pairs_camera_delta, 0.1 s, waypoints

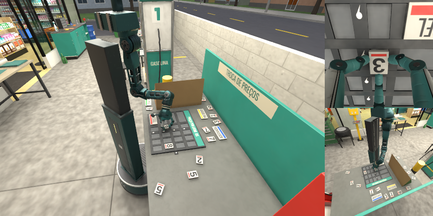R 23 138 1141, 3 80 60, 37 -56 74, 43, tips 0 -31 152, 26 15 152, -25 15 152. Base. Camera 819, -2 -80 -60

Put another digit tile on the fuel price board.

position x=+0 y=+1 z=+1 rotation rx=-0.1 ry=-0.3 rz=-0.3 grip=+7 thumb thumb_x=+0 thumb_y=-3 thumb_z=+0 index index_x=+3 index_y=+1 index_z=+0 middle middle_x=-3 middle_y=+1 middle_z=+0 | base forward=+0 left=+0 turn_left=+0.0
